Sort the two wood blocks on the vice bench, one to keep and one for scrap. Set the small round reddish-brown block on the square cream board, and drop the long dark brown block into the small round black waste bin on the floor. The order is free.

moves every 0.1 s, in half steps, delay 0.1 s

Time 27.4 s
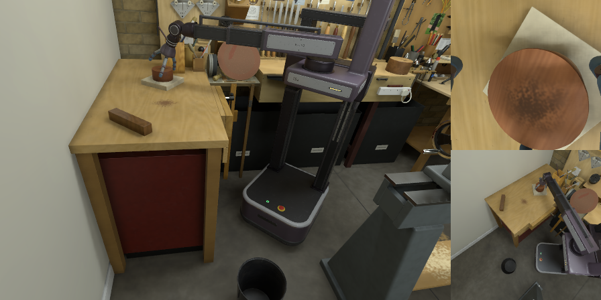C535 R416616627458589517583545466142t500418647i571541647m429541647e466560611

R500456500e492454503
hold
hold
hold
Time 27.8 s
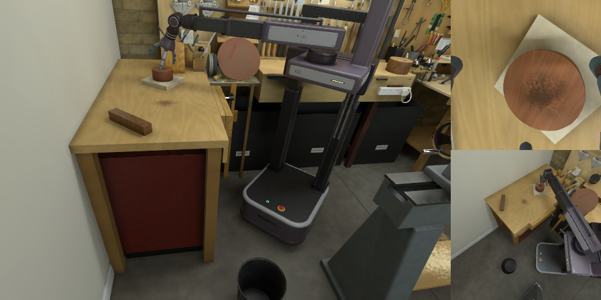C535 R416609627460590516583543466142t500418647i571541647m429541647e465554611

R498500477497506503500t500502500i498499500m502499500
R496498453491514505500t500508500i493496500m507496500
R494496417486524509500t500512500i490494500m510494500
R494496398482532510500t500511500i491495500m510494500
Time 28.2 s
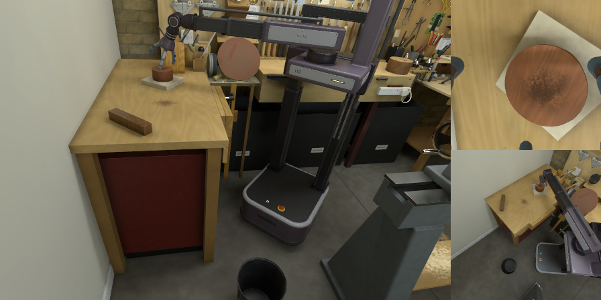C535 R416610622459590516581544461136t500424647i566538647m434538647e466554606

R494496386479536514500t500508499i492495499m509495499
R492496382477536512500t500506500i492495500m509495500
R490496381475536513500t500505500i491495500m510494500
R490494383474536511500t500506500i490494500m509495500
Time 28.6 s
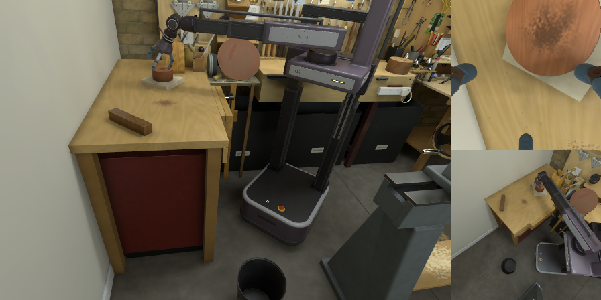C535 R415609602455588514567543440111t500435647i555532647m446531647e467555589

R490494383476536511500t500507500i497498500m504498500
R492496382475536509500t500508500i497498500m503498500
R492498382474534509500t500498500i498499500m503498500
R492498382473534507500t500503500i489493499m512493499
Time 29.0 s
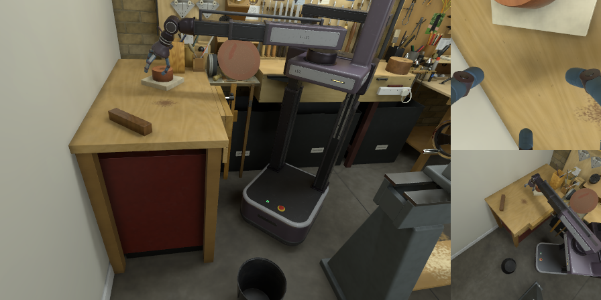C535 R413608581453587511549537421095t500443647i548528647m453527647e467554572

R490498383473534507500t500501500i498499500m501500500
R490498383472536506500t500503500i498499500m501500500
R490500383472536506500t500503500i504502500m495503500
R491500384472536504500
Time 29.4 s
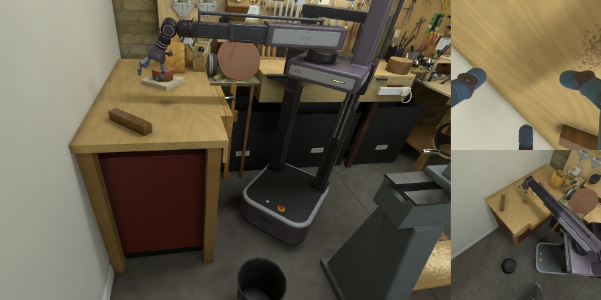C535 R411608560451587507529524407088t500444647i544525647m457525647e466554556

R491500384473534503500
R491500384473534501500i501501500
R491502384473536501500
R491502384472536499500
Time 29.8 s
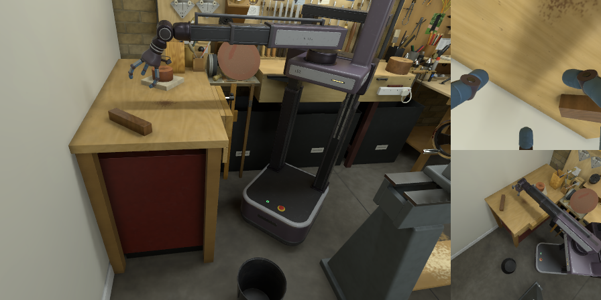C535 R410608540451587504508509401090t500446647i546526647m454527646e464554540

R491504384472536499500
R491504384473534497500
R492504386473536497500
R492502386473536497500
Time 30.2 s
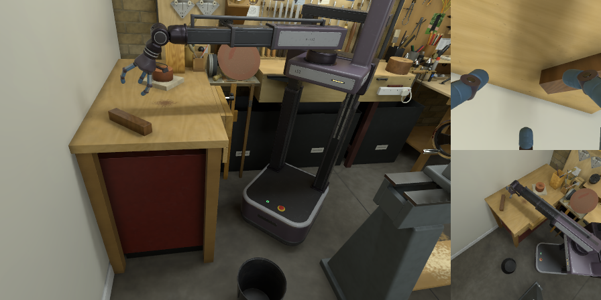C535 R408608520452588500486492401090t500446647i546527647m454527646e461554524

R492504386473536497500
R491504389475536496500
R492504405479532495500
R493502426483524495500
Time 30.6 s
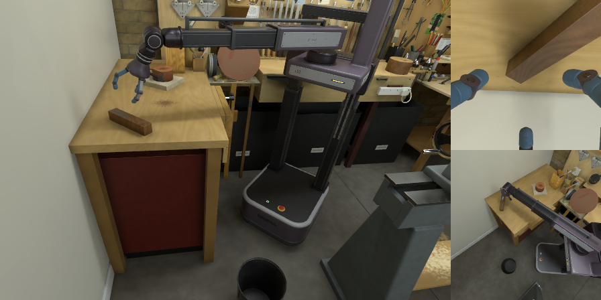C535 R407609500453588497464478409090t500446647i546527647m454527646e458555508

R497500456490514497500
hold
hold
hold
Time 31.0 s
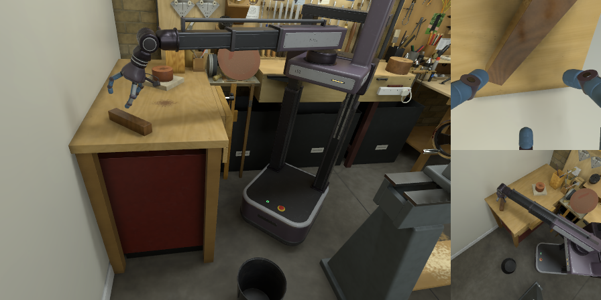C535 R406609492455589496456474414090t500446647i546527647m454527646e457554504

R500502500
R500508500e498508501
R500522500e498522501
R500540500e498538501
R500558500e494550500
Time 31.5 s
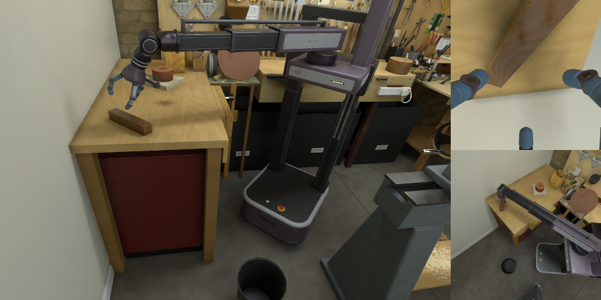C535 R406612492455589496456474414090t500446647i546527647m454527646e457557504

R500570500e489556500
R500568500e492556501
R498566501e494554500
R500564500e498554501
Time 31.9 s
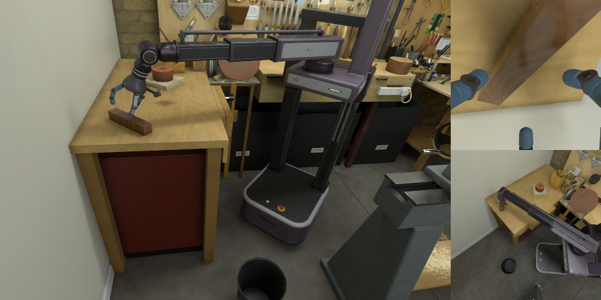C535 R406624492456590496456475414090t500446647i546527647m454527646e456568504

R500564500e498554501
R500562500e500554500
R500556500e504554501
R500542500e507544502
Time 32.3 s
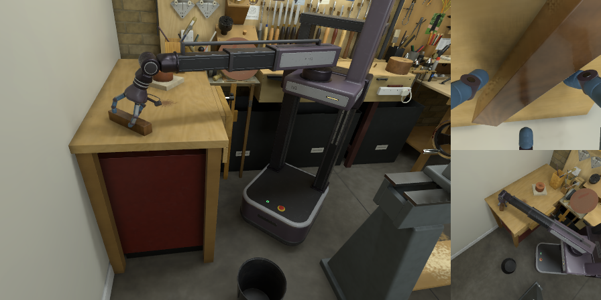C535 R406633492456590496456474414090t500446647i546527647m454527646e457578504

hold
hold
hold
hold
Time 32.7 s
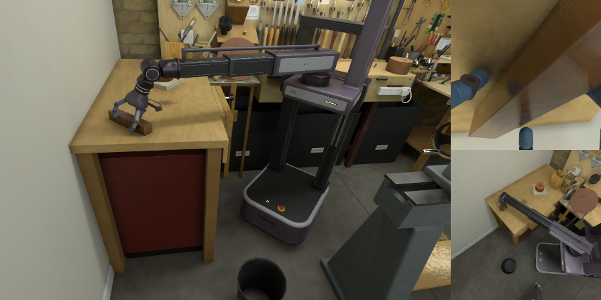C535 R406636492455589496456474414090t500446647i546527647m454527646e457581504

hold
Rt500504500i497498500m504498500
Rt500509500i492495500m508495500
Rt500512500i490494500m511494500
Rt500512500i490494500m510494500
Rt500512500i490494500m510494500
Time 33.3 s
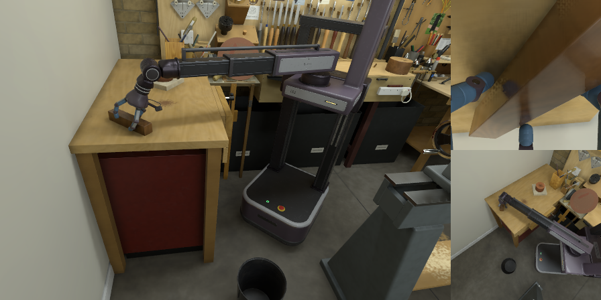C535 R406636492455589496456474414071t500457647i538522647m463522646e457581504

Rt500512500i489494500m510494500
Rt500499500i489493500m510493500
Rt500498499i490492500m510492500
Rt500505498i498496499m502496499
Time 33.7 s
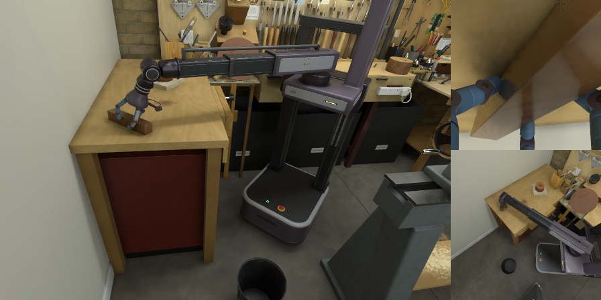C535 R406636492455589496456474414053t500459647i526517648m474517647e457581504

Rt500515497i492494496m507494496
Rt500522495i485490492m515490492
Rt500524493i481487490m519486490
Rm516487492
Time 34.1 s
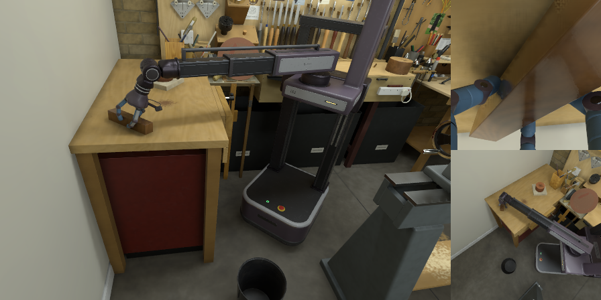C535 R406636492455589496456474414044t500462647i520517645m480517644e457581504

Ri491487494m508488495
Ri496487497m504488497
Ri493488495m507488495
hold
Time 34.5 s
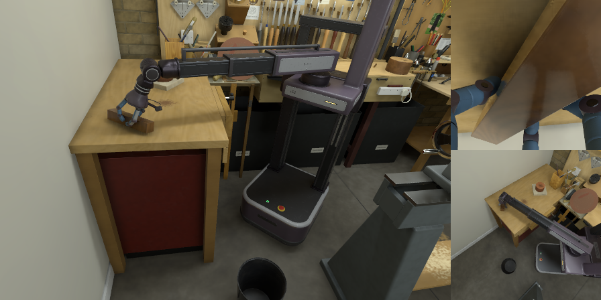C535 R406636492455589496456474414039t500462647i514516643m485516643e457581504

hold
R500496500
R500486500e500488500
R500470500e500470500
R500452500e503456501
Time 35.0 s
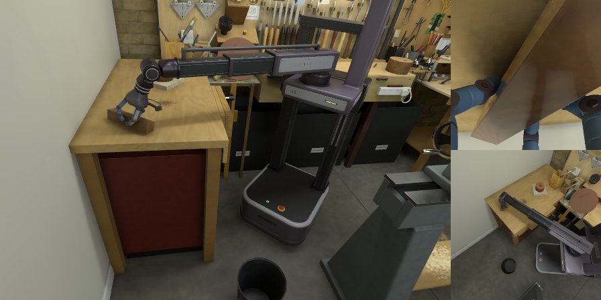C535 R406634492455589496456474414038t500462647i514516643m486516642e457579504

R502436499e507448502
R502430499e509444501
R502430499m505489496e509444501
R500438500e501446502
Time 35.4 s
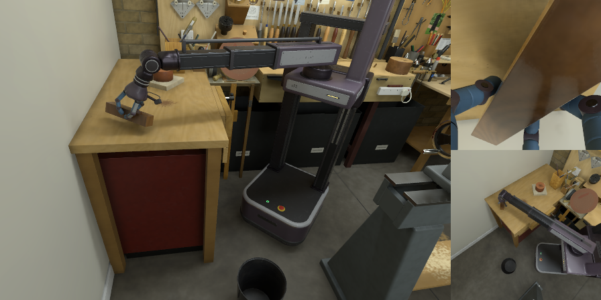C535 R406625492453588496457473414037t500462647i513516642m487516642e458569504

R500450500e494448500
Re492468501
hold
hold
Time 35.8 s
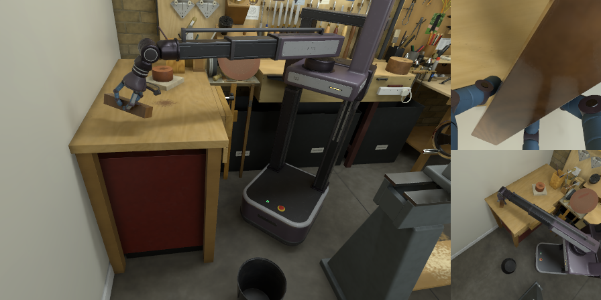C535 R406617492455589496456474414037t500462647i513516642m487516642e457562504

hold
Ri495487496
hold
R506498498498502501500
R526498489494506502500
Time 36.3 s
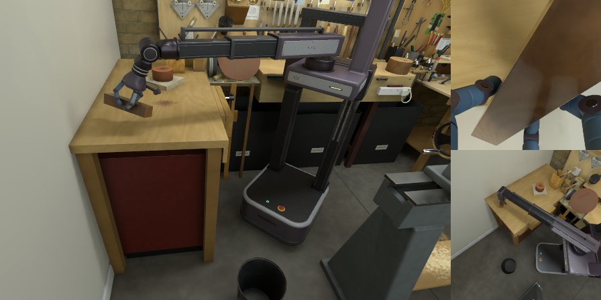C535 R407617492454589496456473414037t500462647i513516642m487516642e457562504

R551494478489512504500
R584492462483518506500
R604488453477522506500
R617488446475526507500
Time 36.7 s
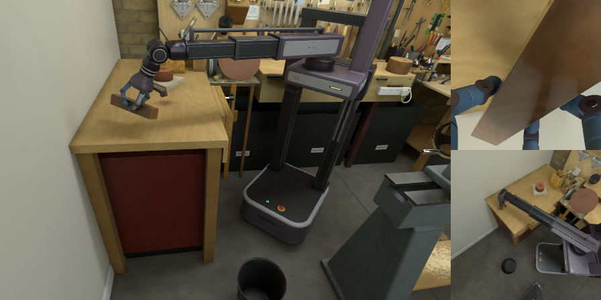C535 R418616486451587492449465421037t500462647i513516642m487516642e471562502

R619488446472526506500
R619486446470524504500m504488496
R619486446470522504500
R619486447469522502500
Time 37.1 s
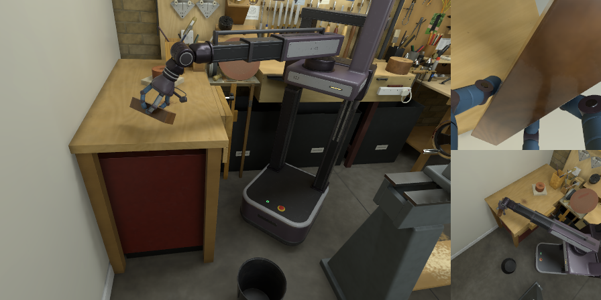C535 R442613475446583484439449440037t500462647i513516642m487516642e493562498

R619486446468522501500
R619486446466520499500
R619484446466518499500
R617484446465518497500
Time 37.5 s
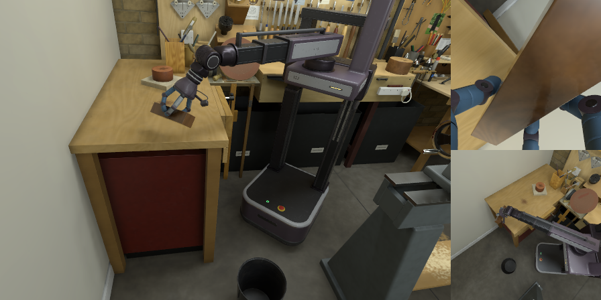C535 R460611467444579476433439457037t500462647i513516642m487516642e515562496

R617486446466516495500i496486496
R617486446464516494500
R617484448465514491500
R617484448463514490500
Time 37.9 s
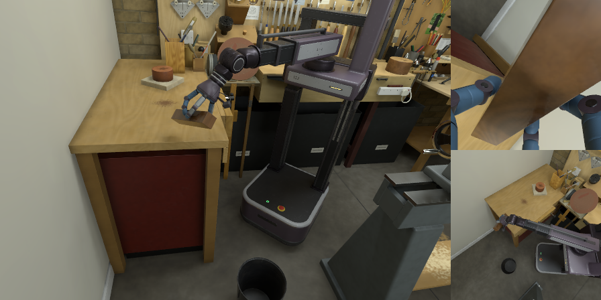C535 R480608457443575465428435478037t500462647i513516643m487516642e534562495

R617484446464512489500
R617484446464512487500
R617482446463510485500
R617482448464508483500
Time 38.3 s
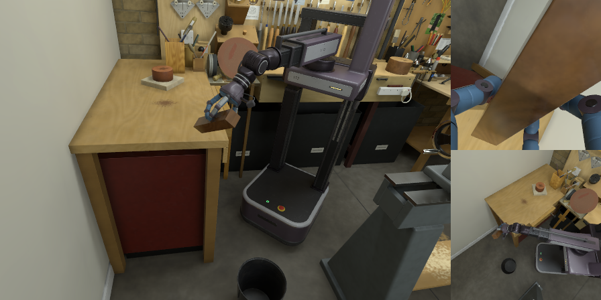C535 R504605446446569452421438500037t500462647i513516643m487515642e551563494

R615482447464508481500
R615482447466506480500
R615480447465506478500
R617480446466504476500
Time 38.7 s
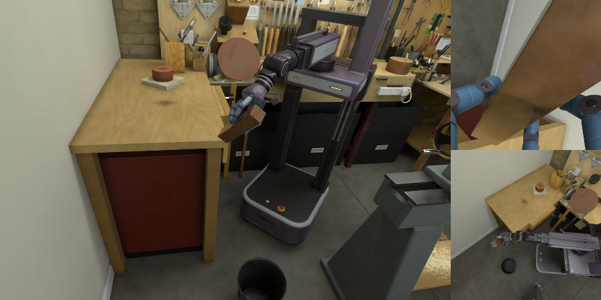C535 R521602437451564441416448514037t500462647i513516642m487515642e566563494

R617480446465504474500
R617480446467502471500
R615480447468502469500i496485495m503488497
R615480447470500468500
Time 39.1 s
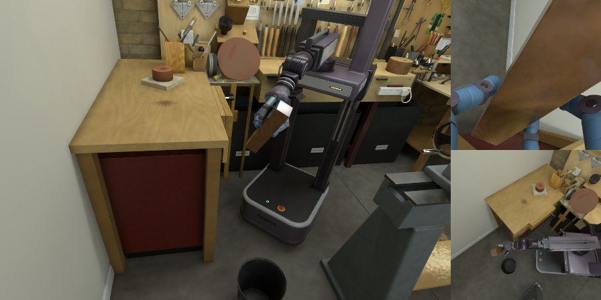C535 R542598427459558430409467525037t500462647i513516642m486515642e579563492

R609480449472500468500
R595482456477500470500
R573486468481500477500
R542492481489498487500
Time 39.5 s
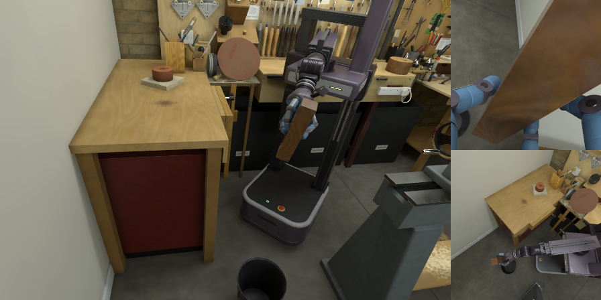C535 R560595419469554422405487529037t500462647i513516642m486515642e589562490

R518496491
hold
hold
hold
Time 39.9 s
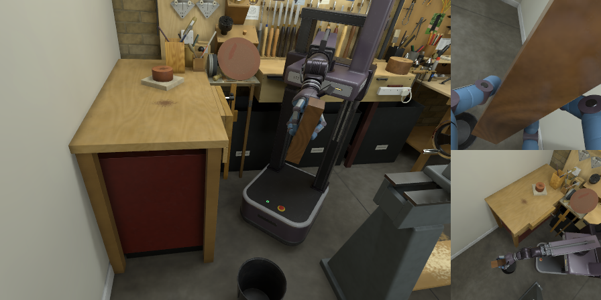C535 R562595418471552420405490528037t500462647i513516642m486515642e590563490

R501500502
R501504502
R501510502e500510500
R500518500e500518500
R500526500e500526500
R500534500e500536500
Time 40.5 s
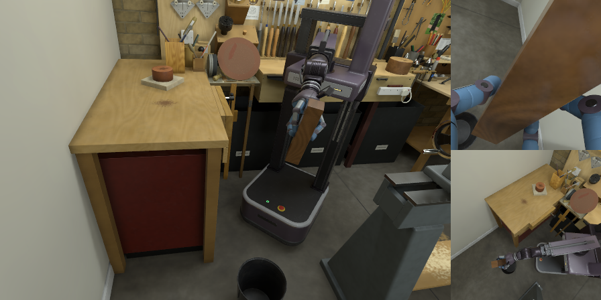C535 R562597418471552420405490528037t500462647i513516642m486515642e590565490

R500542500e500544500
R500550500e500548500
R500556500e499552498
R501564502i497484496e499554498
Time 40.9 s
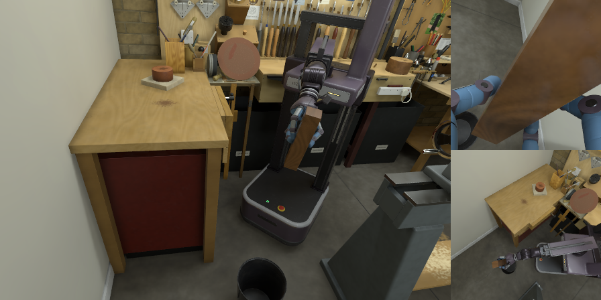C535 R562604418471552420405490528037t500462647i513516642m486515642e590573490

R501568502e499556496
R501566502e499554496
R500562500e499554498
R500562500e499554498
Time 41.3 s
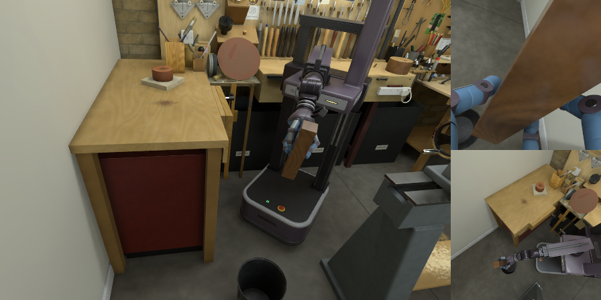C535 R562617418471554421405490528037t500461647i513516642m486515642e590583490

R500560500e499554498
R500560500e500554500
R500562500e500554500
R500562500e500554500
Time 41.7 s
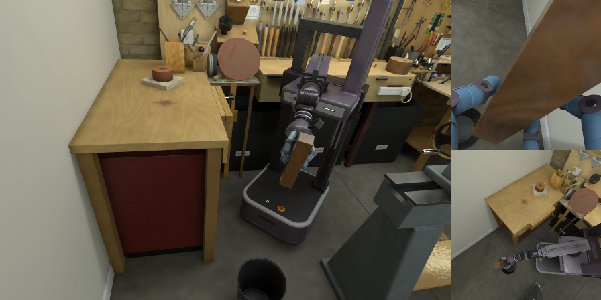C535 R562625418471554421405490528037t500461647i513516642m486515642e589593490

R500562500e500554500
R499558503e501554502
R499558503e501554502
R501560502e500554500
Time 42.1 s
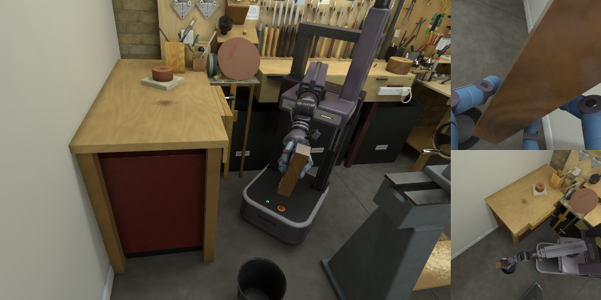C535 R562635418471554421405490528037t500461647i513516642m486515642e589603490

R500562500e499554498
R500562500e499554498
R500560500e500554500
R500560500e500554500
